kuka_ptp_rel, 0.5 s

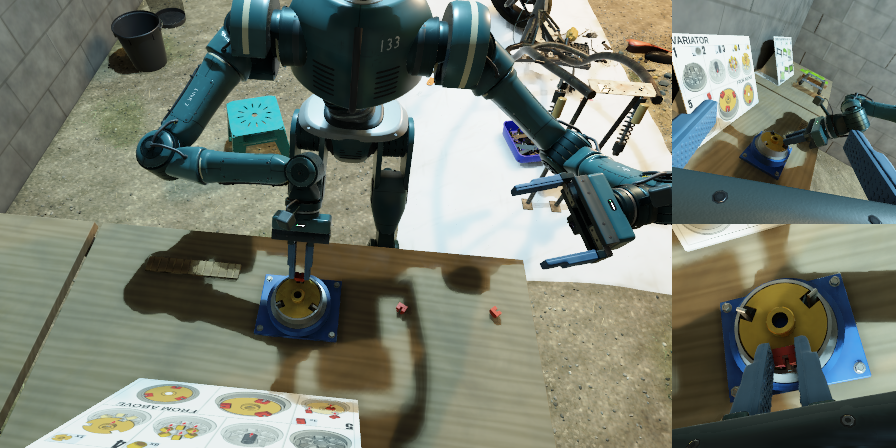R joints 63 31 -78 120 -150 94 81, 474 -77 941, 63 0 -78, -1 -100 0, 19. L joints 35 51 1 90 -52 80 -42, 485 290 1186, 28 -96 -7, -94 -28 18, 110. Torso joints 405. Base. Camera 858 13 1703, -55 -3 -83, -9 100 2

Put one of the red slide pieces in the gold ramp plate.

R: PTP_REL {A1 -0.98, A2 0.21, A3 -0.71, A4 -0.64, A5 -1.02, A6 -1.23, A7 -0.01}
R: GRIP(13.4)
